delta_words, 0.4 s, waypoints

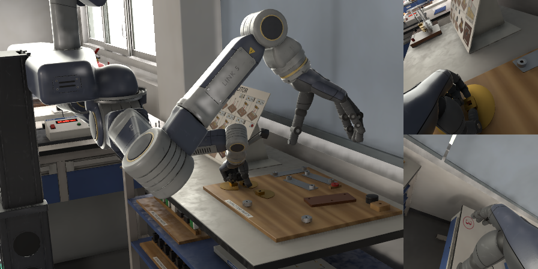R 215 293 1124, 0 100 0, 99 0 14, 96, tips 15 -12 123, 21 106 124, 4 106 125, -13 107 122, -28 104 102. L 107 641 1885, 28 95 12, 38 1 -92, 11, tips 18 -28 107, 18 -64 108, 7 -43 74, -10 -40 66, -21 -39 59. Base. Camera 651, -1 24 97, 100 5 0

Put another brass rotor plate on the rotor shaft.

R away 1 tipaway 0t500500500 L right 0 tipaway 0 close 8t501496498i501506498m500500497r500500497l501500497 B500500500
